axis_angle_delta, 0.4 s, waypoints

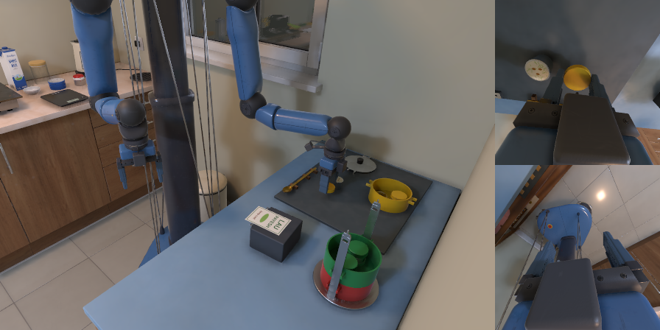R 270 -170 139, 0 0 -100, 0 -100 0, 94. L 390 435 55, 0 0 -100, 47 -88 0, 50. Base. Camera 1140 -186 716, -78 32 -53, 37 93 3

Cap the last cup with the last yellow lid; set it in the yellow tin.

right position: 0.0 0.0 0.0
left position: -2.3 4.4 3.3; rotation: -0.52 0.77 0.36 0.2; gripper: 4.1
base: 0.0 0.0 0.0
